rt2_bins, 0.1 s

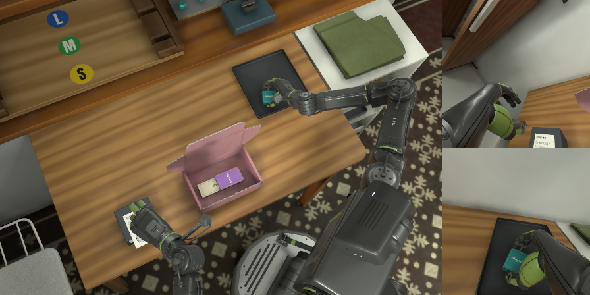R 485 -447 28, 37 18 -91, 60 -79 8, 47, tips 15 17 124, 24 79 125, 7 78 125, -10 40 60, -21 40 54. L 560 201 280, 46 -19 -87, -88 5 -48, 36, tips 15 -21 124, 24 -72 125, 6 -73 125, -10 -40 66, -21 -39 59. Base. Camera 290 386 1526, 14 -35 -93, -85 -52 6

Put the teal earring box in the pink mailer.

0 128 129 135 128 128 128 170 128 128 128 128 128 128 128 128 128 128 128 128 128 128 128 128 128 128 128 128 128 160 128 128 128 128 128 128 128 128 128 128 128 128 128 128 128 128 128 128
